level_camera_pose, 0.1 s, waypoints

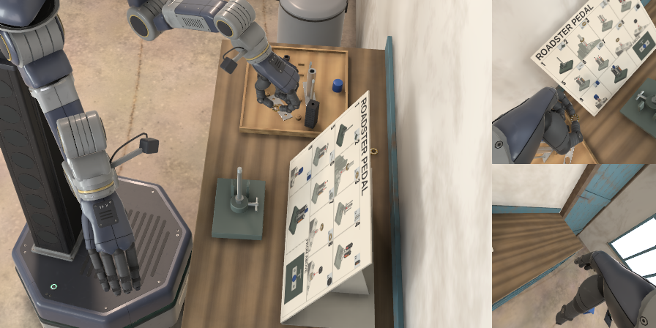R -196 1212 738, 0 100 0, 35 0 -94, 96, tips 15 -12 123, 21 106 124, 4 106 125, -13 107 122, -28 104 102. L 84 1361 1213, -3 100 -6, -93 -1 36, 6, tips 17 -31 107, 18 -60 109, 6 -45 62, -10 -43 56, -22 -41 51. Base. Camera 1524, 1 79 61, 100 -1 0
R451803435500600500535500406096t500500500i500500500m500500500r500500500l500500500 L521840553497600494407499536006t500500500i500500500m500500500r500500500l500500500 B500500500

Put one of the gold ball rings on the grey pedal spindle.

L518839547497599490405500531000t500490495i502511494m500501501l501500501
